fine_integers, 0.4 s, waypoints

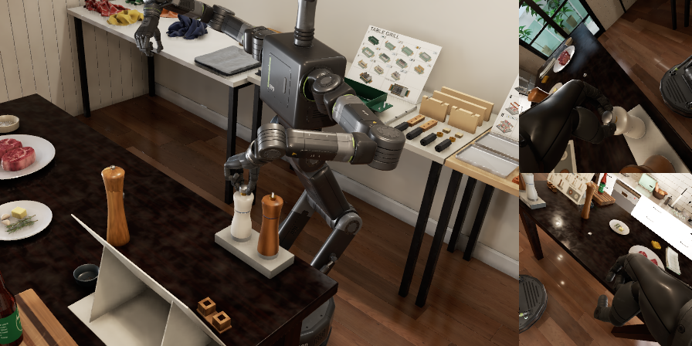R 371 -399 302, -16 19 -97, 76 64 0, 15, tips 17 26 107, 18 68 107, 6 44 74, -10 40 66, -21 39 60. L 358 376 199, 0 -1 -100, -29 96 -1, 19, tips 15 -28 125, 24 -63 125, 6 -61 125, -10 -40 66, -21 -39 60. Base. Camera 941 1566 1056, -40 -76 -52, -90 43 7
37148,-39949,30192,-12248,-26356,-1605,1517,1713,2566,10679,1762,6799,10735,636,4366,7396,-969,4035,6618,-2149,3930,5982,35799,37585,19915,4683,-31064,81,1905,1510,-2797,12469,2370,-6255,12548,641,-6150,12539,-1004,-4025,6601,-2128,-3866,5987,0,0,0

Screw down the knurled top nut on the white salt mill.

37145,-39929,30201,-12250,-26361,-1610,1536,1717,2567,10691,1762,6811,10742,638,4380,7384,-961,4031,6627,-2121,3943,5944,35847,37586,19888,4136,-31138,83,81,1917,-6499,10863,2087,-4438,11835,520,-4536,11705,-1000,-4025,6081,-2031,-3902,5582,-4,-11,-2
